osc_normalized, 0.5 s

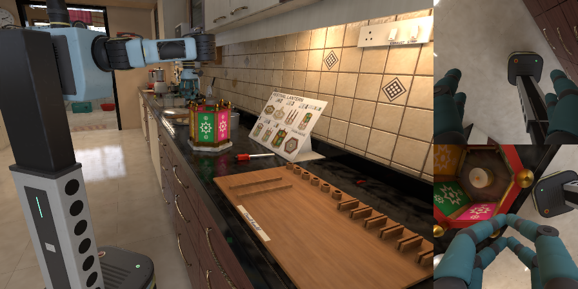R 458 -296 261, 1 0 -100, -94 35 -1, 0, tips 19 -5 131, 19 6 131, -19 7 131, -19 -4 131. L 378 251 360, 0 0 -100, 0 -100 0, 112, tips 19 66 131, 19 -66 131, -19 -66 131, -19 66 131. Base. Camera -631 -812 415, 90 30 -32, 32 -95 1

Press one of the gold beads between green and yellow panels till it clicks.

[-0.146, -0.123, -0.003, 0.000, 0.000, 0.000, 1.00, 0.000, -0.022, 0.007, 0.000, 0.023, 0.014, 0.000, 0.026, 0.017, 0.000, -0.026, 0.011, 0.001, -0.007, 0.001, 0.000, 0.000, 0.000, -1.00, 0.000, 0.000, 0.000, 0.000, 0.000, 0.000, 0.000, 0.000, 0.000, 0.000, 0.000, 0.000, 0.000, 0.000, 0.000]
